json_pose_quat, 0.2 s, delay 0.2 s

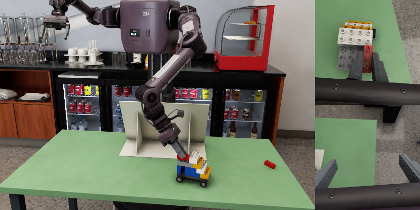R 345 -395 545, 60 28 -75, 46 -89 4, 110. L 481 378 121, -7 59 -81, 99 11 -1, 14. Base. Camera 1428 721 633, -86 -42 -29, -44 90 1
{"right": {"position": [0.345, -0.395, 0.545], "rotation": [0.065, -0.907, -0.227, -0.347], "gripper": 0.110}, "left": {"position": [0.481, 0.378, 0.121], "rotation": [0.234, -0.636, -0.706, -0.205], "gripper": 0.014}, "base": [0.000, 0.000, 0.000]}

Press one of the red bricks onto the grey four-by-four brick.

{"right": {"rotation": [0.064, -0.907, -0.228, -0.348]}, "left": {"position": [0.481, 0.379, 0.114], "gripper": 0.007}}
